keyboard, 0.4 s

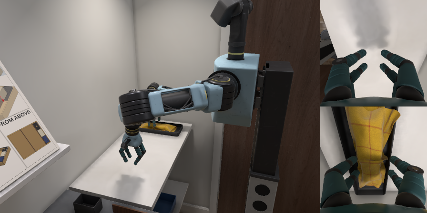R -55 639 1363, -1 100 1, -33 0 -94, 70, tips 19 -43 131, 19 43 131, -19 43 131, -19 -43 131. L -140 602 895, -7 100 2, -94 -7 35, 31, tips 18 23 131, 19 -24 131, -19 -23 131, -19 23 131. Base. Camera 702, -1 37 93, 100 3 0

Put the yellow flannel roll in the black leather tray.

R> a29 r27 s77 i3 j8 z10
